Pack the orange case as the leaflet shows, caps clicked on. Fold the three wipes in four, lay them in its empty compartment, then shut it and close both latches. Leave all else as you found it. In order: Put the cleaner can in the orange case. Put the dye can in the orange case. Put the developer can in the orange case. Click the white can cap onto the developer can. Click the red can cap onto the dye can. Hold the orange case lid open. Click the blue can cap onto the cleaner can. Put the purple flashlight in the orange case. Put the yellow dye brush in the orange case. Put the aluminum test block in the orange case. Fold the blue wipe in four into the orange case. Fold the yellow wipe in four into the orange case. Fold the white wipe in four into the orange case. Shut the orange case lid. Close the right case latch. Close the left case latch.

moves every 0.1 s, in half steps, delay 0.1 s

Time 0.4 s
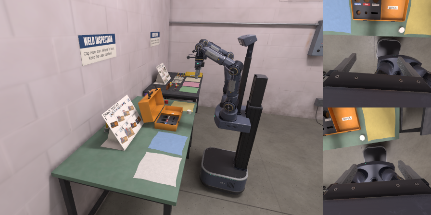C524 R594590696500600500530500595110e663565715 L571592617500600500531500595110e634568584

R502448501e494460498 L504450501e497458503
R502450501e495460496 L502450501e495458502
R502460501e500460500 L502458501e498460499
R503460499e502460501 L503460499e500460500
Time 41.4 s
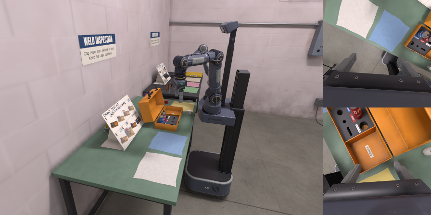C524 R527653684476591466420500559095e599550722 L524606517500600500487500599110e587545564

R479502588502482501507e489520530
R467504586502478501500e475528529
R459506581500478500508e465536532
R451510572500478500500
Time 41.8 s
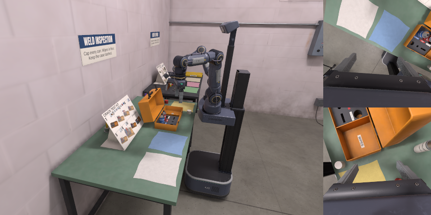C524 R521654703481591463412500547109e598555730 L524606517500600500487500599110e587545564

R444512563500480500500
R433514551500488500500
R427514538
R422516528
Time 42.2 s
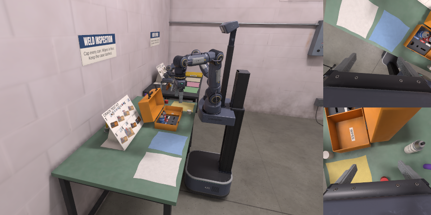C524 R510656714485591461407501537110e587565735 L524606517500600500487500599110e587546564

R421518521
R417518513
R416518510
R414518508
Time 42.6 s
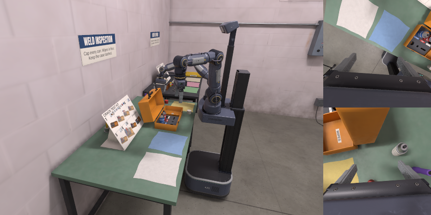C524 R490661719486591461407501536110e573577735 L524606517500600500487500599110e587546564

R416518509
R434514506
R451510506
R460506505
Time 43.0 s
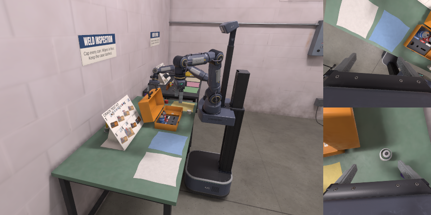C524 R473665720486591461407501537110e559595729 L524606517500600500487500599110e587545564

R463506504
R473506503
R491502501
hold
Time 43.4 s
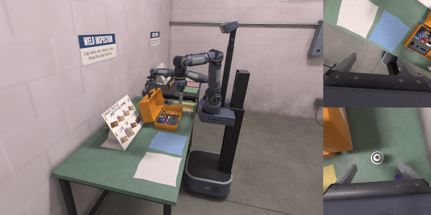C524 R466667720486591461407501537110e551611722 L524606517500600500487500599110e587545564

hold
hold
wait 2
R504498499
hold
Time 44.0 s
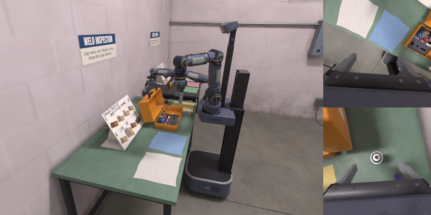C524 R466666721485591461407501537110e550611721 L524606517500600500487500599110e587545564

hold
R502514494500500500495
R498528487
R497534484
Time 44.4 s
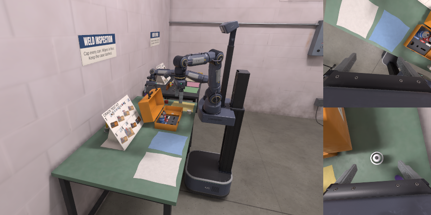C524 R466669720485591461407501537110e550611722 L524606517500600500487500599110e587545564

R497534484
R499534485
R499534485499500502495
R497534484
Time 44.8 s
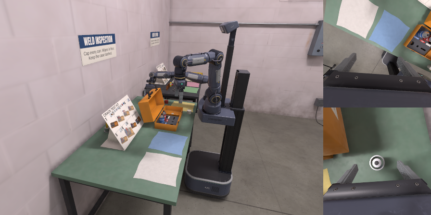C524 R465676716485591461407501537100e549615720 L524606517500600500487500599110e587545564

R496534486500500500495
R496532486
R498530487502500501495
R500518489
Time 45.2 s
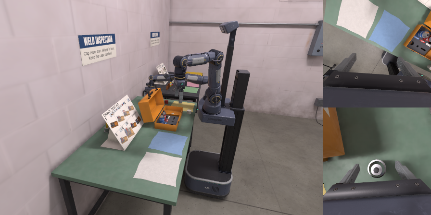C524 R464683713485591461407501537095e548621718 L524606517500600500487500599110e587545564

R503504497500500500495
hold
R504498499499500502495
R504498499
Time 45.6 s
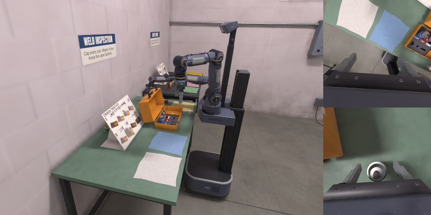C524 R463686712485591462407500537085e548622717 L524606517500600500487500599110e587545564

R504498501500500500495
hold
R504498499500500500495
hold
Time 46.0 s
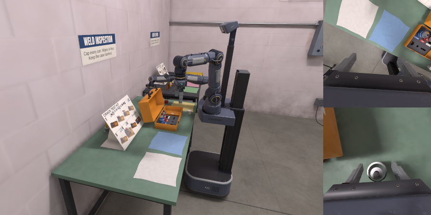C524 R463686712485591461407500537075e548622717 L524606517500600500487500599110e587545564

R504498501500500500496
hold
hold
R504498499500500500495
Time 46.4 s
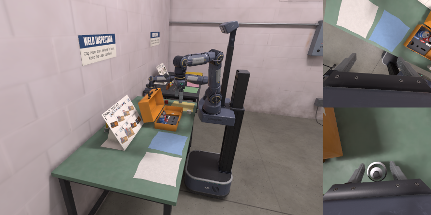C524 R463686712485591461407500537066e548622717 L524606517500600500487500599110e587545564

hold
R504498499500500500495
hold
R504498501499500502495
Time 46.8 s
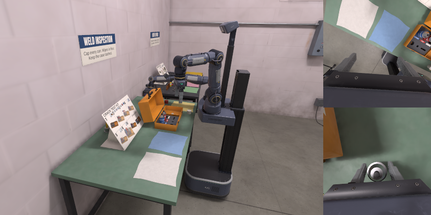C524 R463686712485591462407500537056e548622717 L524606517500600500487500599110e587545564

hold
R504498501500500500495
hold
R504498499500500500495
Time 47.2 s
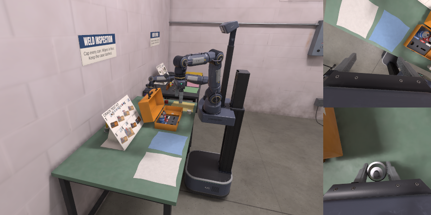C524 R463686712485591461407500537046e548622717 L524606517500600500487500599110e587545564

hold
R504498501500500500495
hold
hold
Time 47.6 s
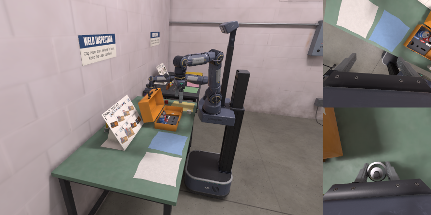C524 R463686712485591461407500537044e548622717 L524606517500600500487500599110e587545564

hold
R506478500
R508458501
R511448504
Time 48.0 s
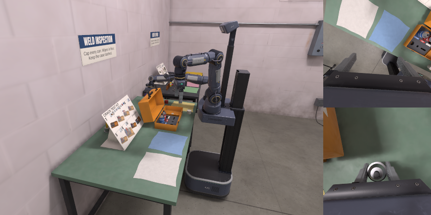C524 R463683712485591462407500537044e548621717 L524606517500600500487500599110e587546564

R517450506
R521450512
R529448514
R538446518
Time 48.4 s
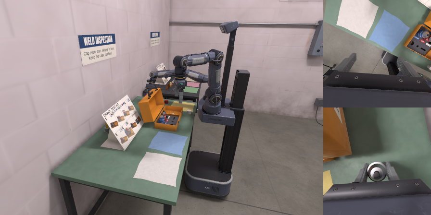C524 R466673714485591462407500537044e551608721 L524606517500600500487500599110e587545564

R548448519
R559452519
R568456518
R574464512
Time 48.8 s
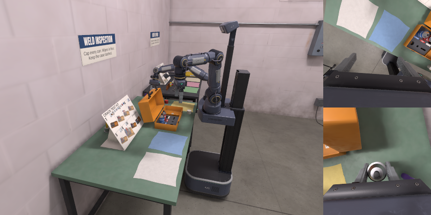C524 R477662718485591462407500537044e560591729 L524606517500600500487500599110e587545564

R579472505
R580480496
R582484489
R584490483
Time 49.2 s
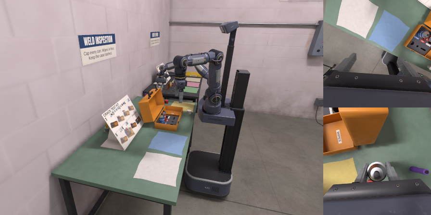C524 R494657718485591462407500537044e574576734 L524606517500600500487500599110e587546564

R582492478
R580494473
R577494464500502500500
R570494453500514500500
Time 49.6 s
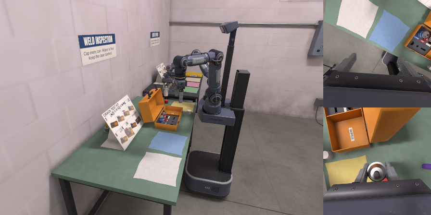C524 R512656713485591462407500537044e587564735 L524606517500600500487500599110e587546564

R563496442498526499500
R556498433498530499500
R546498429501530498500
R536498424501532498500
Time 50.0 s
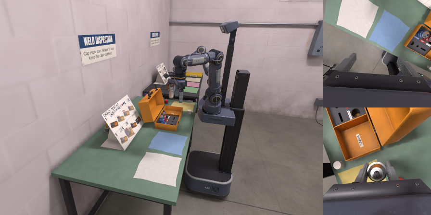C524 R524655700478591465416500554044e598555730 L524606517500600500487500599110e587546564

R526500422500530500500
R514502420500518500500
R502504418
R491506418
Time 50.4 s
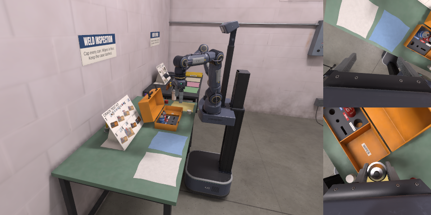C524 R529656682472591470426500567044e600550721 L524606517500600500487500599110e587546564

R483506422
R478506420
R474506419
R472508424
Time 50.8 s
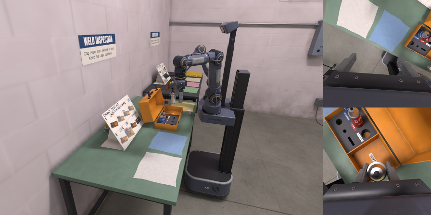C524 R524658665473591470426500567044e591550712 L524606517500600500487500599110e587546564

R470508424
R472510431
R473512433
R471514437e467516444
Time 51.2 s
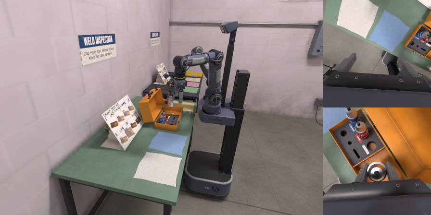C524 R518660650473591470426500567044e582553700 L524606517500600500487500599110e587546564

R471516443
R473518450
R476518455
R478520460
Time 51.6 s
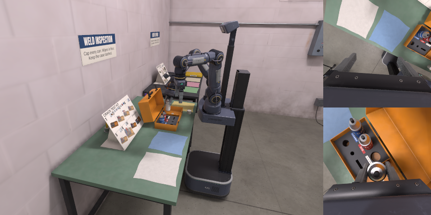C524 R511665636473591470426500567044e575557688 L524606517500600500487500599110e587545564

R480520467
R483520475
R488518479
R494518487
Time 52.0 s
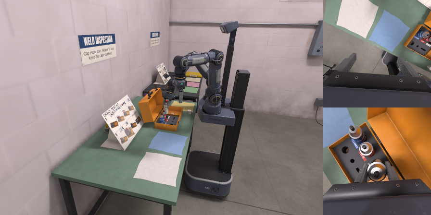C524 R507669629473591470426500567044e570563681 L524606517500600500487500599110e587545564

R499516496
R503516499
R503516499
hold
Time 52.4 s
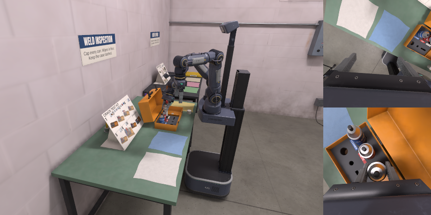C524 R506674627473591470426500567044e567565679 L524606517500600500487500599110e587545564

R502500501
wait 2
R504502501
R504506501
R501508503
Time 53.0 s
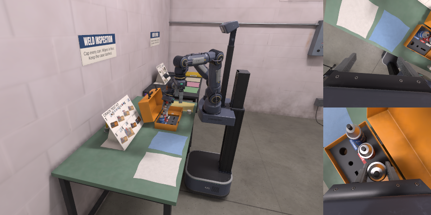C524 R506675626473591470426500567044e567566678 L524606517500600500487500599110e587545564

R501510503
R502510501
R504508501
R501510503
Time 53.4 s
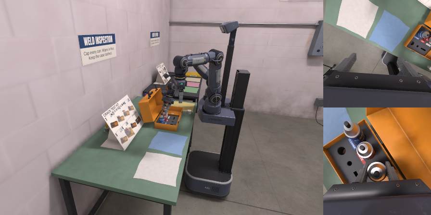C524 R506677627473591470426500567044e565568678 L524606517500600500487500599110e587545564

R501516503
R502518501
R504518501
R504516501
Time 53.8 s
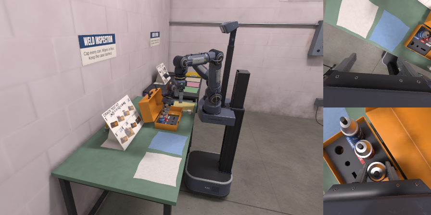C524 R506681627473591470426500567044e564570677 L524606517500600500487500599110e587545564

R504516501
R501510503
hold
R501500503
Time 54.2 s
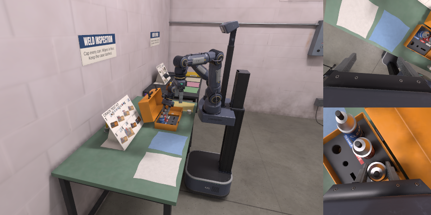C524 R506684626473591469426500567044e562572677 L524606517500600500487500599110e587545564

hold
R501500503499502502517
hold
hold
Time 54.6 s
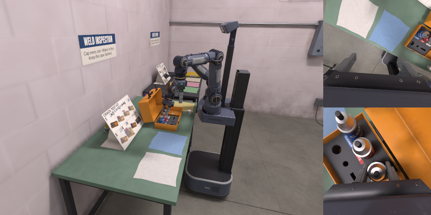C524 R506684627472591469426500568044e562572677 L524606517500600500487500599110e587545564

hold
R502498501
hold
hold
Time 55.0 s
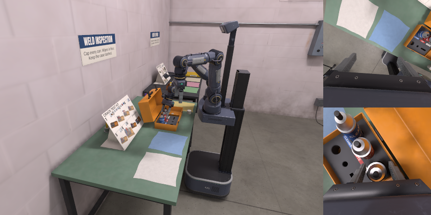C524 R506684627472591469427500568061e562572677 L524606517500600500487500599110e587545564

hold
R507478509
R516458516
R523450519
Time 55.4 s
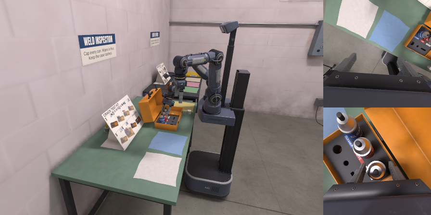C524 R507681628472591469427500568061e563570677 L524606517500600500487500599110e587545564

R527456520
R531460526
R538464530503498499503
R551470537506496494500
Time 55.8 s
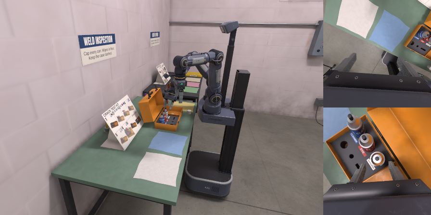C524 R512672633472591469426500568061e570562683 L524606517500600500487500599110e587545564

R563476544512494489505
R571484551515492488500
R576488555515492488503
R580492556515492488500
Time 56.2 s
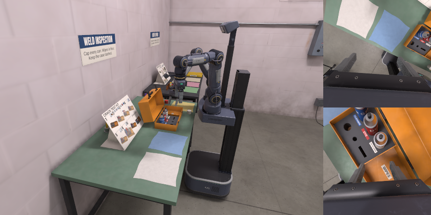C524 R526668643480595477423499564069e579554687 L524606517500600500487500599110e587545564

R582496555515492488503
R581502554515492486500
R577506551513492488500
R573512545512494489500
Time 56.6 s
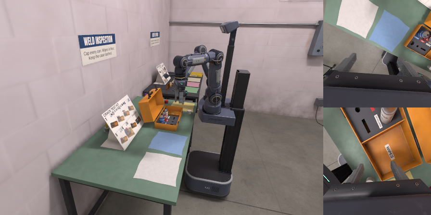C524 R543667654490599486419500559072e588549691 L524606517500600500487500599110e587545564

R567518539509496493500
R562522535508496494500
R558526533508496494503
R555530530508498494500
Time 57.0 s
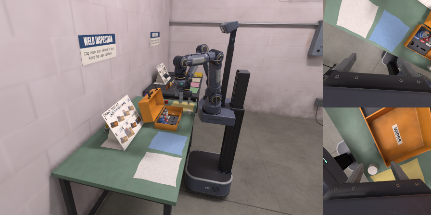C524 R557672663495600493417500556072e592547693 L524606517500600500487500599110e587545564

R555534530506498494500
R553532529506496494500
R551530529508496494500
R533518516
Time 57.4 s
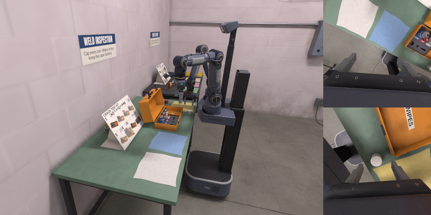C524 R568679669500600498416501554075e591547689 L524606517500600500487500599110e587545564

hold
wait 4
R501500503
hold
hold
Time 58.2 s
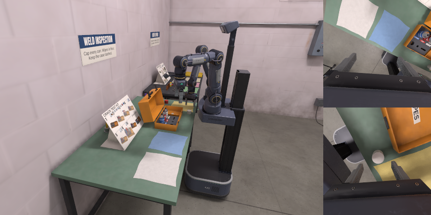C524 R571681671500600500416500554075e590548687 L524606517500600500487500599110e587545564

R502500501
hold
R502502501500500500497
R501514503500500500497
R501530503
R503536503
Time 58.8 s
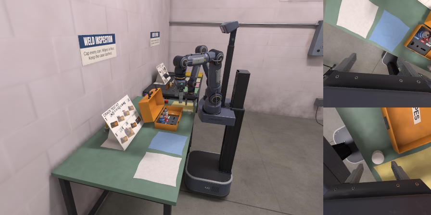C524 R571681670500600500416500554075e588549686 L524606517500600500487500599110e587545564

R503538503
R501536503499500502497
R501536503499500502494
R501536503
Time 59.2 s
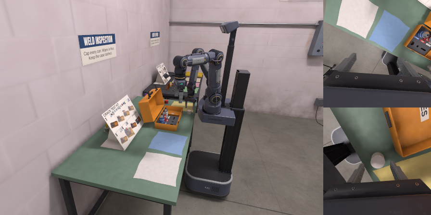C524 R571691671500600500416500554069e580555679 L524606517500600500487500599110e587545564

R501536503
R502536501
R502534501
R501522503
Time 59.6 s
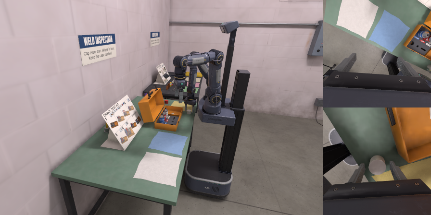C524 R570698671500600500416500554066e572562673 L524606517500600500487500599110e587545564

hold
hold
hold
R502498501500500500495
hold
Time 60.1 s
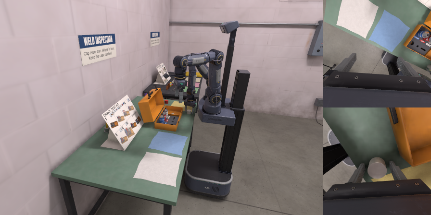C524 R570702671500600500416500554066e570565671 L524606517500600500487500599110e587545564

hold
R502500501500500500495
hold
R502500501500500500495
